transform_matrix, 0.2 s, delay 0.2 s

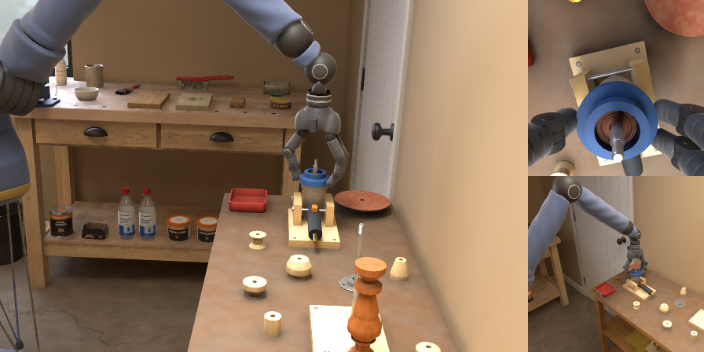R 488 -891 998, 0 -1 -100, 34 -94 1, 68, tips 0 -46 176, 15 44 178, -15 44 178. Base. Camera -795 -1696 1504, 76 57 -32, 61 -79 4
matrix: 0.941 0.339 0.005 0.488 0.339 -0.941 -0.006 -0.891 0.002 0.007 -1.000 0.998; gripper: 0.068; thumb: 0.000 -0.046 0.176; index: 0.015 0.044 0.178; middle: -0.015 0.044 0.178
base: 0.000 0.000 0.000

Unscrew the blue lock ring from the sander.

matrix: 0.947 0.323 0.004 0.488 0.323 -0.947 -0.005 -0.890 0.002 0.006 -1.000 1.000; gripper: 0.078; thumb: 0.000 -0.051 0.176; index: 0.015 0.051 0.178; middle: -0.015 0.050 0.178
